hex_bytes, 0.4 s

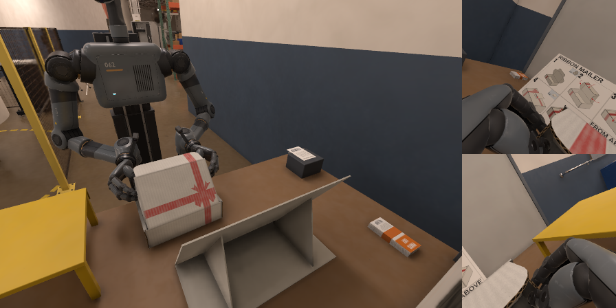R -284 432 510, 77 36 -52, -53 -8 -84, 0, tips 17 40 124, 24 58 126, 6 55 125, -13 49 120. L -81 433 622, 3 35 -94, -100 8 0, 2, tips 17 -38 123, 24 -58 125, 6 -56 127, -13 -49 120. Base. Camera 563, 1 50 87, 100 -2 0

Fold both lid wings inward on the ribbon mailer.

800800800800800800FFF8008008008008008008008008008008008007F67FC8077F37F67F7FFF7F389583681178D8288007AA82B800800800800800800
